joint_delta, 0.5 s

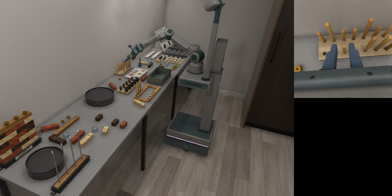R joints 20 63 63 87 -109 49 -99, 778 155 152, 71 -1 -71, -1 -100 0, 22. Torso joints 520. Base. Camera -290 2146 980, 33 -80 -50, -92 -39 3

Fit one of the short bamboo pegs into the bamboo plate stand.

R461590457418437464510500 B500500500
